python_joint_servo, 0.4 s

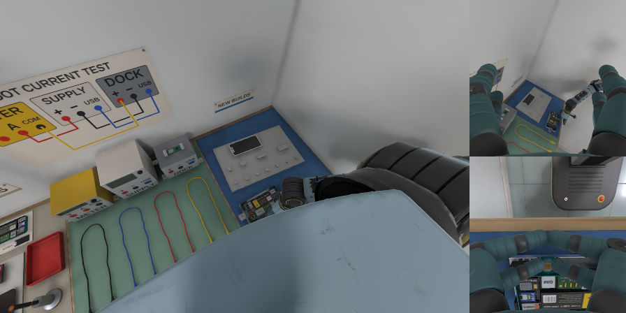R joints -25 62 -40 123 30 -65 -37, 152 -257 21, -13 2 -99, 0 100 2, 0, tips 19 -7 109, 19 7 108, -19 11 110, -19 -11 110. L joints 42 52 18 93 -51 94 -99, 427 312 674, 25 -96 -7, -88 -26 40, 112, tips 19 66 131, 19 -66 131, -19 -66 131, -19 66 131. Torso joints 921. Base. Head -28 60. Camera 110 -31 742, 44 -24 -87, -48 -88 0
right.servo_j([-0.440, 1.080, -0.698, 2.148, 0.518, -1.137, -0.647])
right.gripper.move(0.000)
right.move_thumb(0.019, -0.007, 0.109)
right.move_index(0.019, 0.007, 0.108)
right.move_middle(-0.019, 0.011, 0.110)
right.move_ring(-0.019, -0.011, 0.110)
left.servo_j([0.738, 0.904, 0.314, 1.625, -0.893, 1.641, -1.729])
left.gripper.move(0.112)
left.move_thumb(0.019, 0.066, 0.131)
left.move_index(0.019, -0.066, 0.131)
left.move_middle(-0.019, -0.066, 0.131)
left.move_ring(-0.019, 0.066, 0.131)
torso.move(0.921)
base.move(0.000, 0.000, 0.000)
head.move(-0.497, 1.049)

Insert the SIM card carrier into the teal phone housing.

right.servo_j([-0.434, 1.078, -0.697, 2.148, 0.523, -1.142, -0.650])
right.move_thumb(0.019, -0.004, 0.106)
right.move_index(0.019, 0.003, 0.105)
right.move_middle(-0.019, 0.003, 0.104)
right.move_ring(-0.019, -0.003, 0.104)
